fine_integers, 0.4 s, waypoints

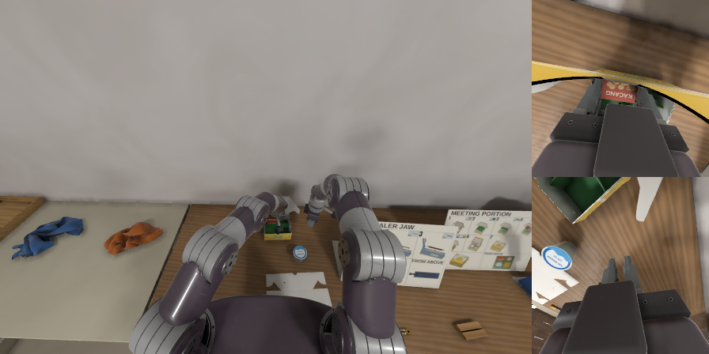R 517 -214 891, -1 0 -100, 94 -35 -1, 16. L 569 -22 842, 30 10 -95, 6 -99 -9, 61. Base. Camera 27 0 1674, 72 2 -69, 2 -100 0
51680,-21440,89081,-25786,-17835,83,1585,56921,-2216,84195,-30082,-732,-4610,6126,0,0,0

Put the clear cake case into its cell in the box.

49566,-21609,89674,-26326,-16993,92,1585,56311,-2203,86025,-30170,-757,-4633,7555,25,22,1
